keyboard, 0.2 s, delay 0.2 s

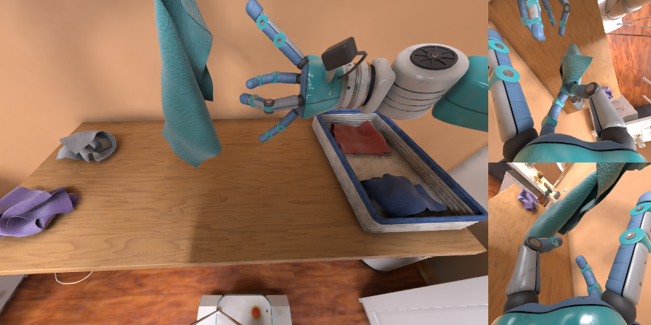R 11 130 270, -97 14 21, 21 -1 98, 33, tips 0 -23 123, 98 0 106, 0 23 123, -97 0 107. L -74 -5 259, 1 100 0, 34 0 -94, 0, tips 0 3 121, 98 0 107, 0 -10 123, -99 0 106. Base. Head 0 48. Camera 354, 0 74 67, 100 0 0

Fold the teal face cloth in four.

R> a22 f1 w5 e1
